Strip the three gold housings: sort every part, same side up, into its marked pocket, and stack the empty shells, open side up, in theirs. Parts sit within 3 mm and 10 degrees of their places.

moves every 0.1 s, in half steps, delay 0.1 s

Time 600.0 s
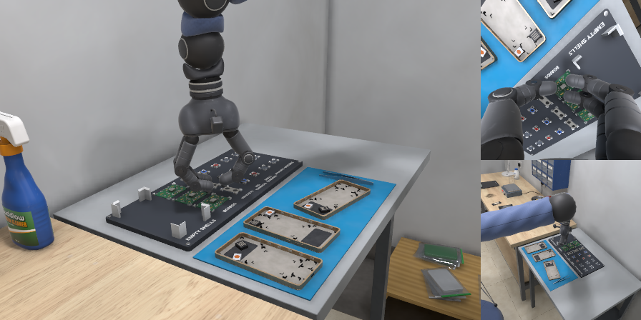C522 R485587438503600499404503473012t500482659i515517660m485516660e579458467

R521496401498438496500e469480468
R521500401499444498500e466484467
R517510412499454498500e469494473
R513518431499466498500e472506478
R508524456499478498500e478514486
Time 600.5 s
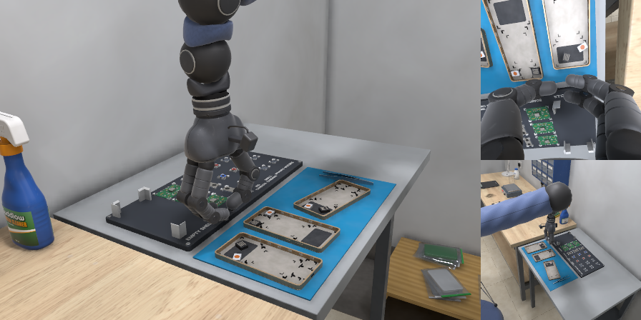C522 R490589414505600501429504429012t500482659i515517660m485516660e571452459

R505520478497488499500e486514494
R502512490e493512499
R501502497500500500500e499510503
Re497506499
R501498497
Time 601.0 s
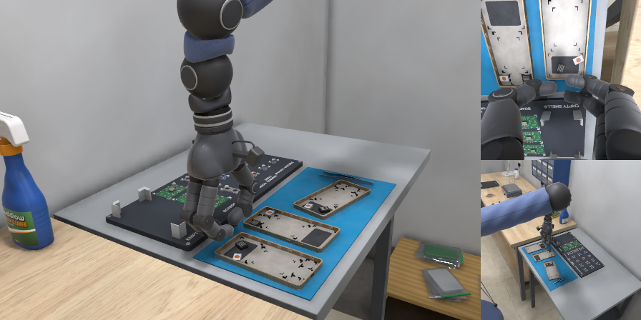C522 R491593410506600501435504424012t500482659i515517660m485516660e568454457

hold
R507502492
R516504488
R525510479
R532512474
